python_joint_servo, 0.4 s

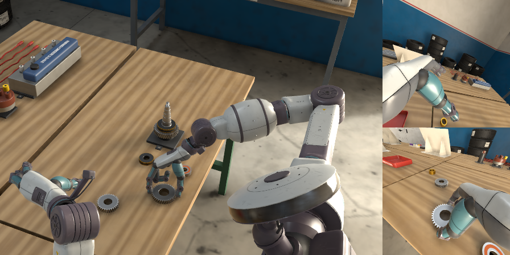R joints 105 100 -83 127 100 -34 17, 541 -384 20, -8 43 -90, 98 18 0, 53, tips 22 8 154, 21 108 155, 8 54 84. L joints 94 23 -19 122 50 -87 80, 727 11 395, 20 -82 -53, -98 -13 -15, 119, tips 21 13 152, 30 -130 154, 6 -130 154. Torso joints 286. Camera 215 795 1293, 16 -76 -62, -96 -26 7
right.servo_j([1.827, 1.750, -1.451, 2.223, 1.748, -0.596, 0.292])
right.gripper.move(0.053)
right.move_thumb(0.022, 0.008, 0.154)
right.move_index(0.021, 0.108, 0.155)
right.move_middle(0.008, 0.054, 0.084)
left.servo_j([1.645, 0.402, -0.334, 2.131, 0.874, -1.526, 1.398])
left.gripper.move(0.119)
left.move_thumb(0.021, 0.013, 0.152)
left.move_index(0.030, -0.130, 0.154)
left.move_middle(0.006, -0.130, 0.154)
torso.move(0.286)

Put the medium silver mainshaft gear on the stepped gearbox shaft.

right.servo_j([1.833, 1.758, -1.436, 2.230, 1.756, -0.607, 0.294])
right.gripper.move(0.038)
right.move_thumb(0.023, 0.046, 0.149)
right.move_index(0.025, 0.071, 0.150)
right.move_middle(0.008, 0.055, 0.080)
left.servo_j([1.646, 0.402, -0.333, 2.132, 0.875, -1.526, 1.398])
